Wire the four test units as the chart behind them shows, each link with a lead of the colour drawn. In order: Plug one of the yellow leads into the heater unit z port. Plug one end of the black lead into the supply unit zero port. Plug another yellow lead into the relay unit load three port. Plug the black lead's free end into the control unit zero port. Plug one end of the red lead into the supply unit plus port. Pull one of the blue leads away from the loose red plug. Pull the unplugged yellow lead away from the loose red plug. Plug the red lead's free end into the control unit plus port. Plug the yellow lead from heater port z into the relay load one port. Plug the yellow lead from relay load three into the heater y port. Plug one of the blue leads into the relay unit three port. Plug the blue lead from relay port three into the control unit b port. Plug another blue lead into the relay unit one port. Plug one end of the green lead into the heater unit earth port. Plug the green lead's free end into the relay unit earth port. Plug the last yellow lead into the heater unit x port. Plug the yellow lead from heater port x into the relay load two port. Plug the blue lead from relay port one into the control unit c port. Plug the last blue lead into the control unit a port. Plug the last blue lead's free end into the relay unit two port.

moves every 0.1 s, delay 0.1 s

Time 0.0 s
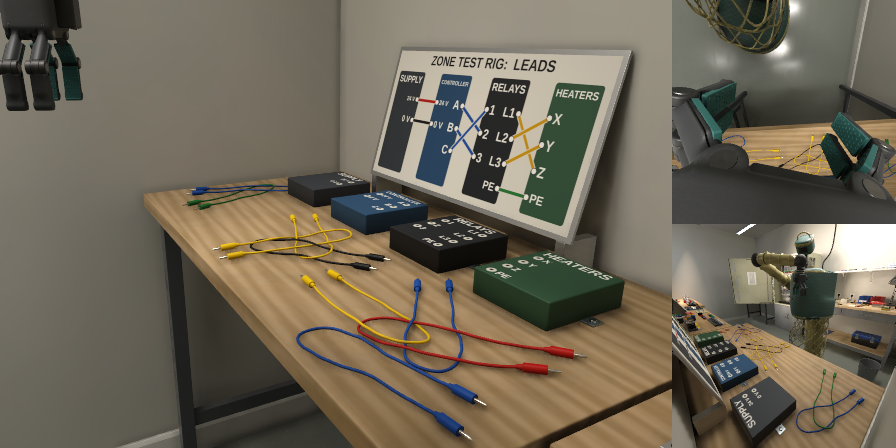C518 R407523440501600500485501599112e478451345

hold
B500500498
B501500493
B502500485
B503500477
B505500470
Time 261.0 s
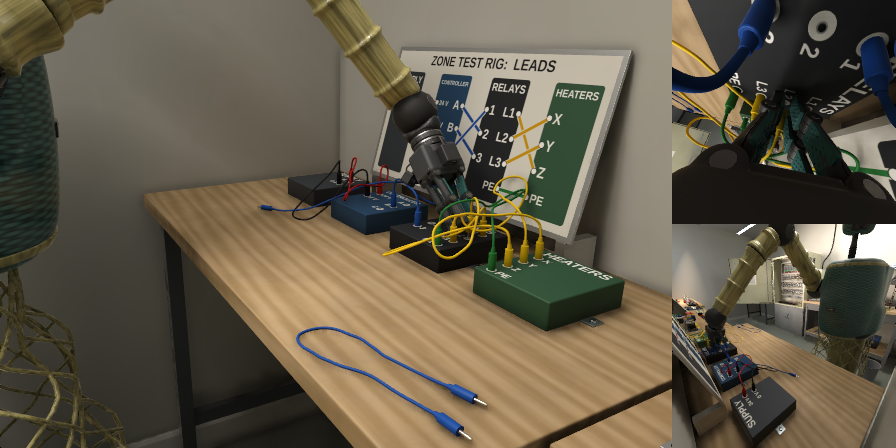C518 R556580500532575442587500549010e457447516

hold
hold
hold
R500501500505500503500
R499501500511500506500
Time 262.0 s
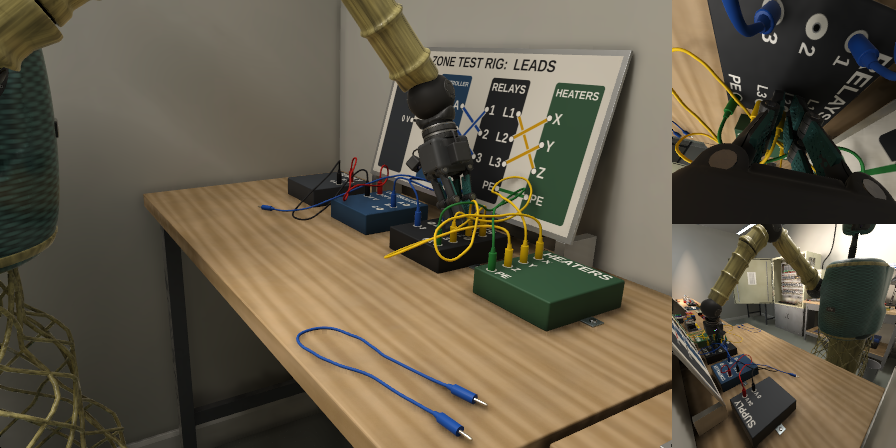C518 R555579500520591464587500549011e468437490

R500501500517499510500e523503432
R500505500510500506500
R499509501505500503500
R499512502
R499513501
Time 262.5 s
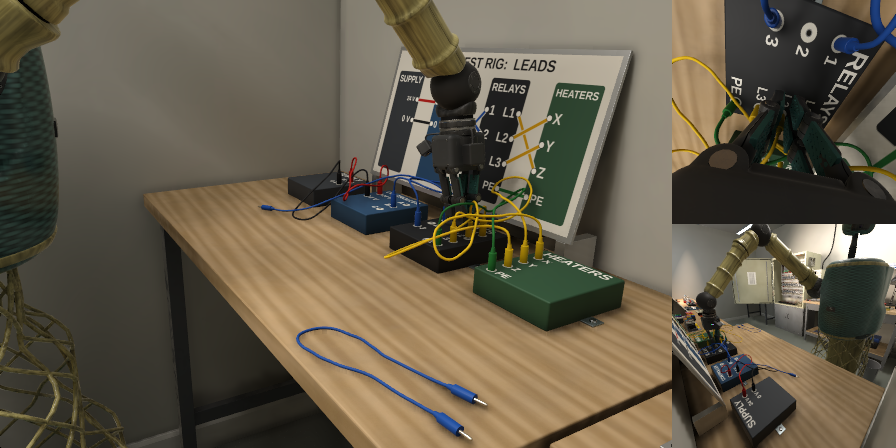C518 R556579499509599486587500549010e476437465

R500510500
hold
R500506499
R500503499
R499502499
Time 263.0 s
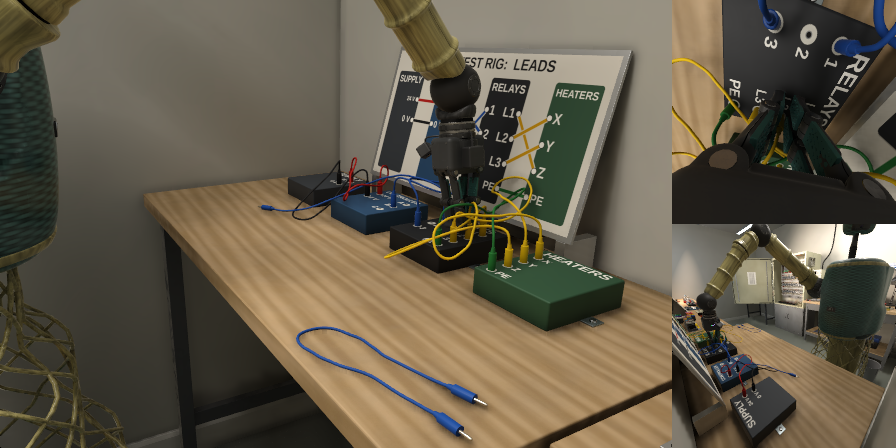C518 R556580500508599486587500549010e477437465

hold
hold
R500501500500500500510
R500501500500500500508
R500500500
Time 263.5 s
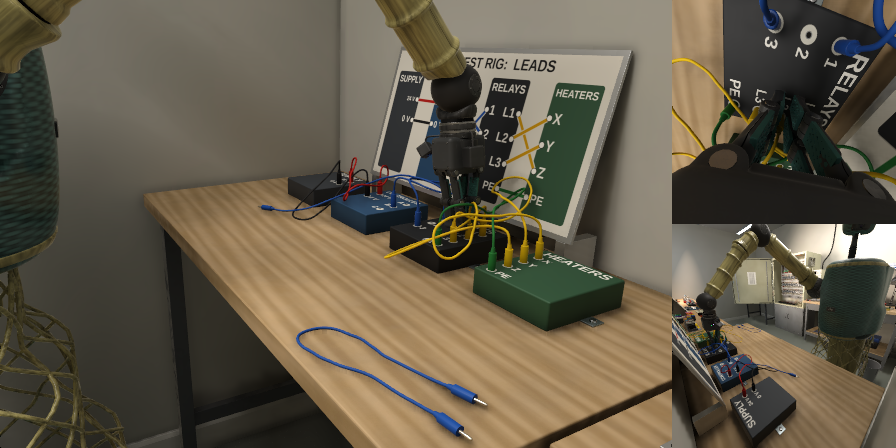C518 R556580500508599487587499549012e477437464

R499497501500500501507
R497487503
R496475506e491486496
R493460511e484478495
R488450514e479472494
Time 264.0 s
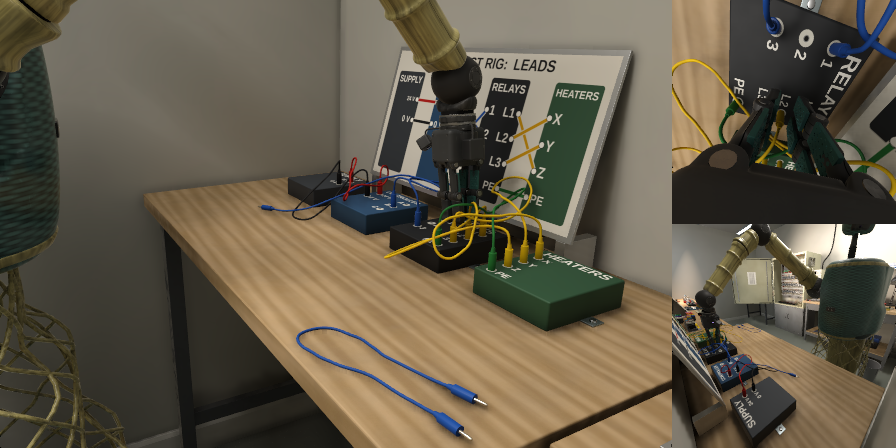C518 R555575501507599487587500549021e475434463

R480447519502498501500
R472451525504497503500
R462465530506495504500
R455479535507492505500e484482487
R450491537507490505500e491489488
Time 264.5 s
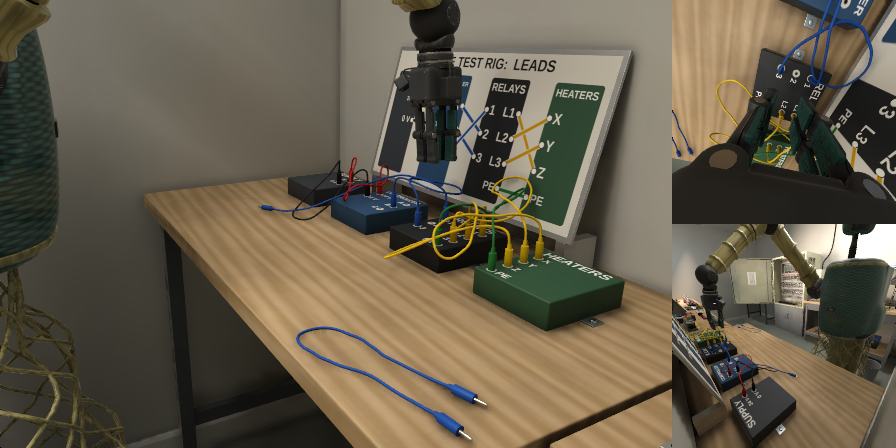C518 R543550512505600492585499553028e462419459

R449497538507489506500e495494490
R448501538507489507500e499498491
R448501539508489508500e504502490
R448501539509489509500e509506488
R448502538510490511500
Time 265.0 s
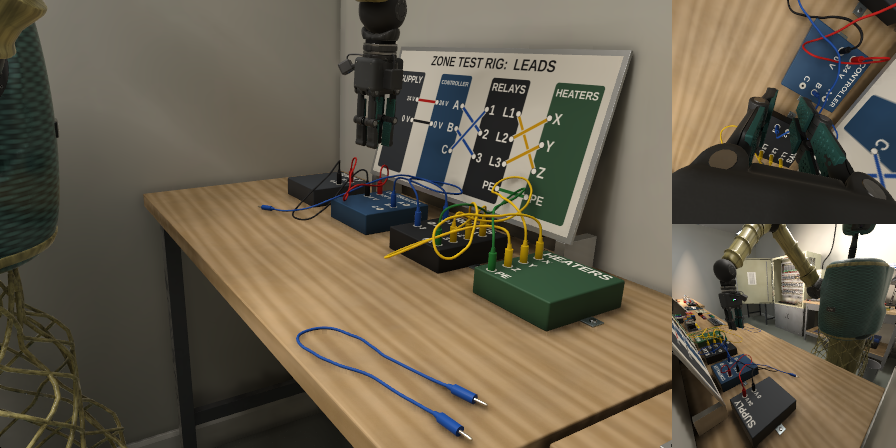C518 R515547533495600505573500568028e459415454

R448502538512490513500
R448501539513491515500
R448501539514493518500e531533482
R447501538515495520500e537543480
R449505537516497523500
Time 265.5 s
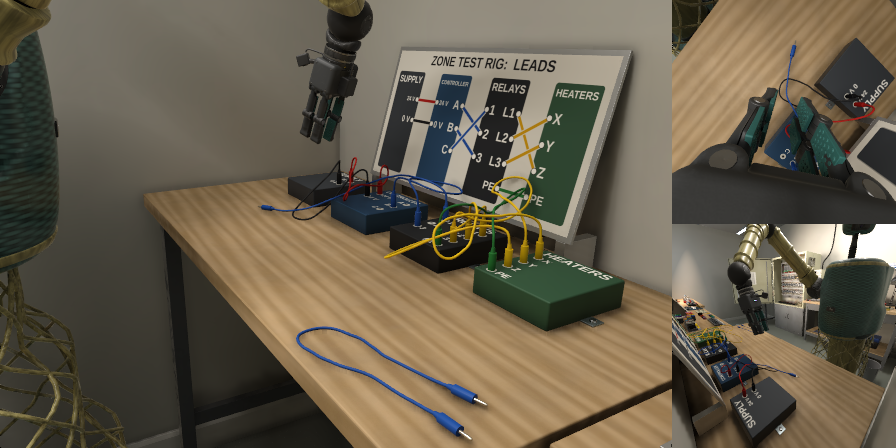C518 R487548554470593523560500580028e469425448

R452511536517498524516
R460526532515499521500
R470543525512499516500e538572502
R482556516508499511500e531568506
R492561508505500506500e522557510
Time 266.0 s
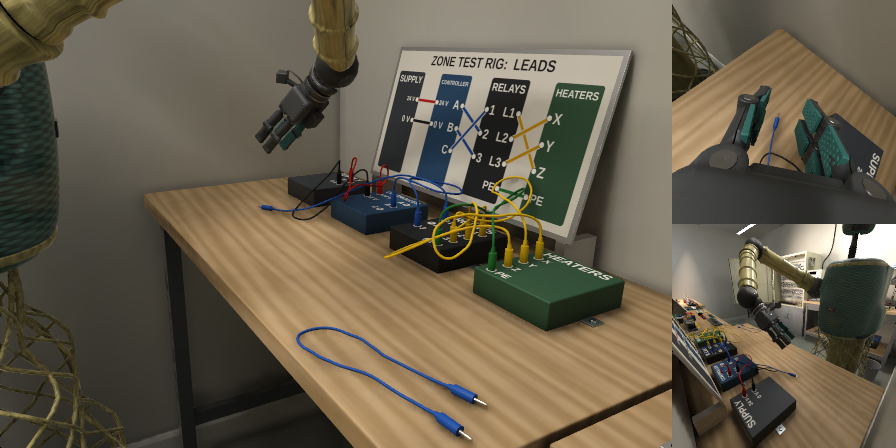C518 R464558571439568541557500582044e489455445

R496555504502500503500e516547509
R497545502501500501500e511537508
R498532502501500501500
R499520501
R500509501
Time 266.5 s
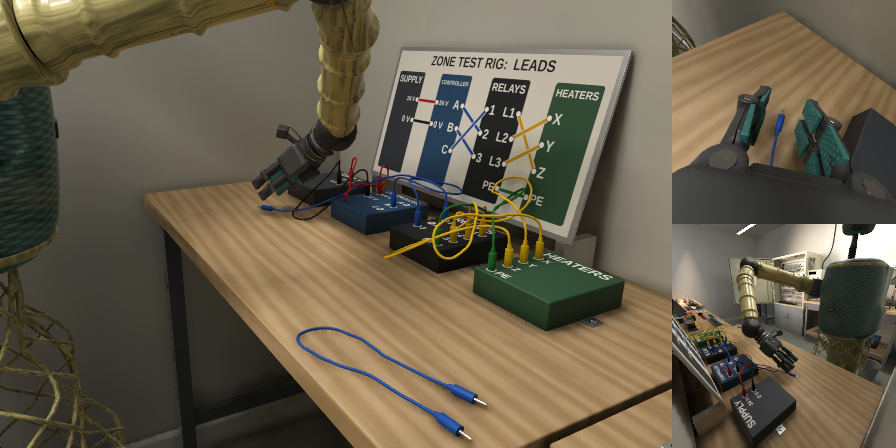C518 R461584574434562544556500583044e497478450

hold
hold
hold
R498505501500502500484
R497510502500504499500
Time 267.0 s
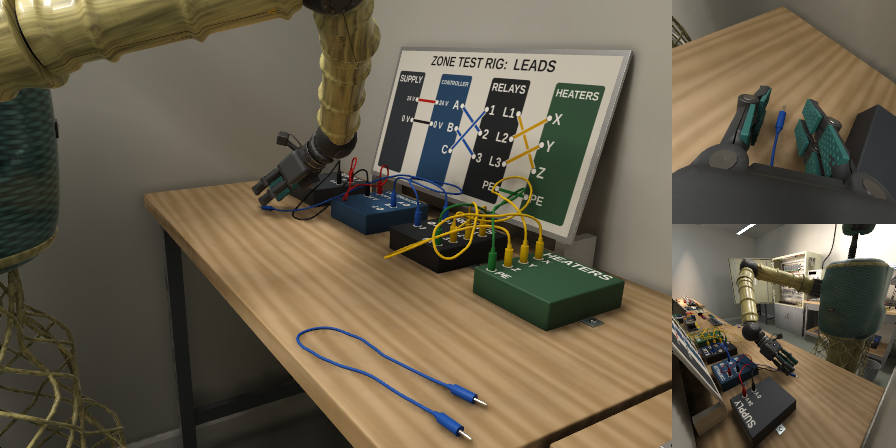C518 R461586574435561544556500583044e497480451

R497511503500504499500
R497508503
R498507502
R499505502
R499502501
